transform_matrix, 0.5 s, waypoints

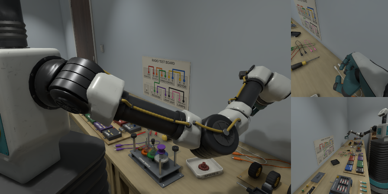R 540 -496 201, 1 51 -86, 100 -3 0, 8, tips 17 30 106, 18 63 108, 6 43 74, -10 40 66, -21 39 60. Base. Camera -283 -500 533, 85 43 -31, 44 -90 -3
matrix: 0.024 1.000 0.011 0.540 0.859 -0.026 0.512 -0.496 0.512 -0.003 -0.859 0.201; gripper: 0.008; thumb: 0.017 0.030 0.106; index: 0.018 0.063 0.108; middle: 0.006 0.043 0.074; ring: -0.010 0.040 0.066; little: -0.021 0.039 0.060
base: 0.000 0.000 0.000

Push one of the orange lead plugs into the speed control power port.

matrix: 0.024 1.000 0.012 0.540 0.859 -0.026 0.512 -0.496 0.512 -0.002 -0.859 0.201; thumb: 0.018 0.029 0.107; index: 0.017 0.064 0.108
base: -0.009 -0.070 0.032
